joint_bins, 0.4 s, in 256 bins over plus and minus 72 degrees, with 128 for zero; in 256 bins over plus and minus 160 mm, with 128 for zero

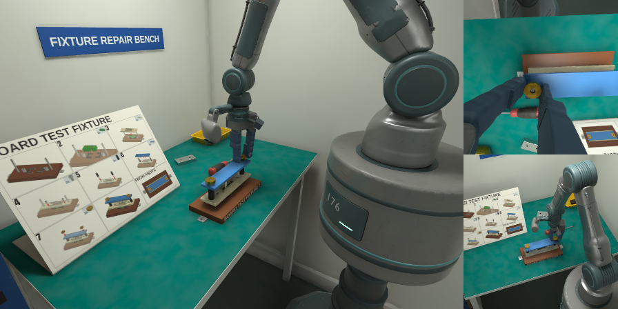R joints 46 34 127 1 20 23, 326 -303 108, 0 1 -100, 94 34 0, 28. Torso joints 258. Base. Camera 589 408 483, -29 -85 -43, -95 32 0

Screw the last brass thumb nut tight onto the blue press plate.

130 128 127 127 128 214 72 128 128 128 128
